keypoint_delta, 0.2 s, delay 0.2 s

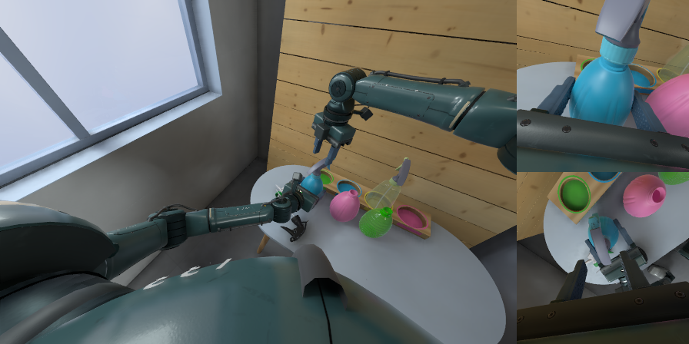R 202 355 412, 0 100 0, 39 0 -92, 50. L 205 510 413, 67 30 68, 71 -1 -70, 80. Base. Camera 581, 0 72 69, 100 0 0

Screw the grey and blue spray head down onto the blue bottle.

R502531500503499497499499505 L500500500497500503504500497 B500500500
